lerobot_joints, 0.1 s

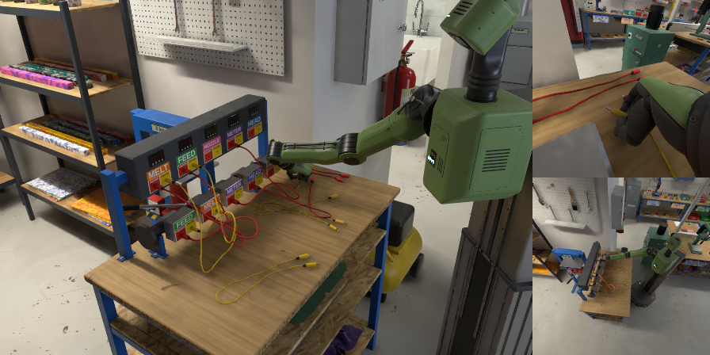R joints 26 43 47 -105 157, 342 -646 14, 1 -43 -90, -100 -3 0, 0, tips 17 35 105, 19 57 107, 7 43 67, -10 41 59. Torso joints 793. Base. Camera 624 887 855, -9 -88 -47, -99 12 -3
{"j1.pos": 25.9, "j2.pos": 42.7, "j3.pos": 47.1, "j4.pos": -105.1, "j5.pos": 156.8, "grip.pos": 0, "thumb_x.pos": 17.1, "thumb_y.pos": 34.8, "thumb_z.pos": 105.4, "index_x.pos": 18.5, "index_y.pos": 56.9, "index_z.pos": 107.4, "middle_x.pos": 6.8, "middle_y.pos": 43.4, "middle_z.pos": 67.1, "ring_x.pos": -10.0, "ring_y.pos": 40.6, "ring_z.pos": 59.2, "t1.pos": 792.6, "forward.pos": 0.0, "left.pos": 0.0, "turn_left.pos": 0.0}

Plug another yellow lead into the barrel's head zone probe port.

{"j1.pos": 22.5, "j2.pos": 42.9, "j3.pos": 53.9, "j4.pos": -109.8, "j5.pos": 159.2, "grip.pos": 0, "thumb_x.pos": 18.1, "thumb_y.pos": 39.4, "thumb_z.pos": 103.2, "index_x.pos": 19.6, "index_y.pos": 50.8, "index_z.pos": 104.3, "middle_x.pos": 6.8, "middle_y.pos": 43.4, "middle_z.pos": 64.1, "ring_x.pos": -10.0, "ring_y.pos": 41.3, "ring_z.pos": 58.0, "t1.pos": 792.6, "forward.pos": 0.0, "left.pos": 0.0, "turn_left.pos": 0.0}
